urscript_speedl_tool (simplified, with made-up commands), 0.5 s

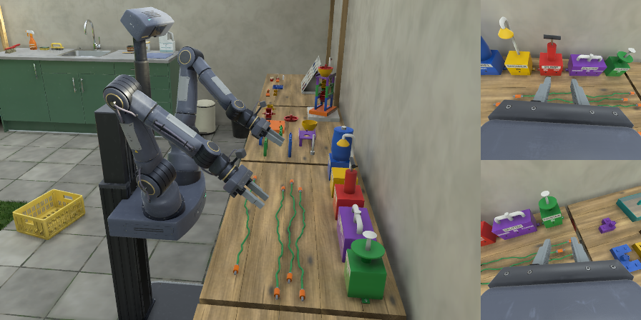R 68 640 1166, 77 59 -24, -32 3 -95, 40. L 164 621 1634, 82 52 -24, -24 -6 -97, 40. Base. Camera 944, 0 40 92, 100 0 0

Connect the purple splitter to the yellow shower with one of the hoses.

right: speedl(in_tool([-0.056, -0.006, 0.165, -0.60, -0.24, 0.50]), a=5)
right: rq_move(162)
left: speedl(in_tool([-0.097, -0.103, 0.133, 0.82, -0.15, -0.58]), a=5)
left: rq_move(163)
set_base([0.000, 0.000, 0.000])
